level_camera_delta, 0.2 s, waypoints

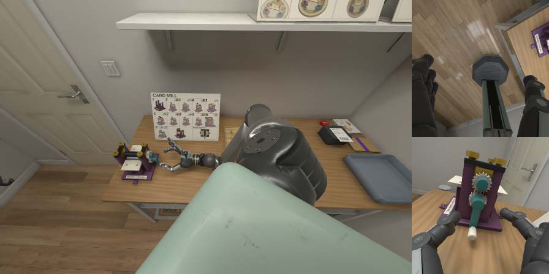R -211 613 398, -100 0 6, 5 -30 95, 58, tips 0 -39 145, 23 100 131, 0 37 146, -23 95 136. L -549 330 85, 0 100 0, 59 0 81, 126, tips 0 76 145, 23 -74 147, 0 -74 147, -23 -74 147. Base. Head -54 48. Camera 702, 0 75 67, 100 0 0

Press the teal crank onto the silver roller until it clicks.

R539477499500500500511t500495500i500501498m500506500r500504497 L500500500 B500500500
